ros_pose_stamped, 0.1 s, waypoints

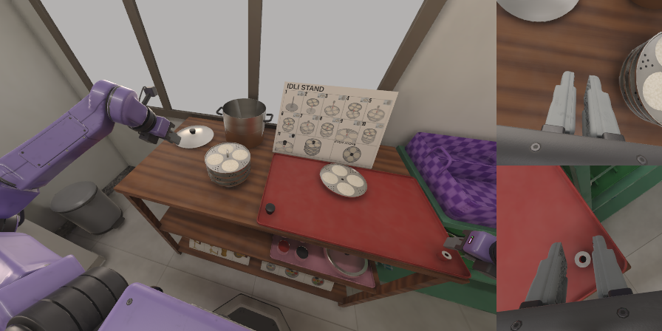R 423 -443 847, 50 -22 -84, -40 -92 0, 30. L 494 398 953, 55 -1 -83, -3 -100 0, 14. Base. Head 17 45. Camera 128 24 1286, 68 21 -71, 29 -96 0
right_pose: {position: {x: 0.4226, y: -0.4434, z: 0.8467}, orientation: {x: 0.939, y: -0.196, z: 0.277, w: 0.057}}
right_gripper: {position: 0.0295}
left_pose: {position: {x: 0.4936, y: 0.3977, z: 0.9532}, orientation: {x: 0.957, y: -0.013, z: 0.288, w: 0.003}}
left_gripper: {position: 0.0135}
base: {forward: 0.0000, left: 0.0000, turn_left: 0.000}
head: {pan: 0.296, tilt: 0.785}

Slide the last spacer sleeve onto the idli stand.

right_pose: {position: {x: 0.4227, y: -0.4434, z: 0.8282}, orientation: {x: 0.940, y: -0.188, z: 0.279, w: 0.058}}
left_pose: {position: {x: 0.4934, y: 0.3972, z: 0.9532}, orientation: {x: 0.956, y: -0.010, z: 0.292, w: 0.002}}
head: {pan: 0.289, tilt: 0.781}
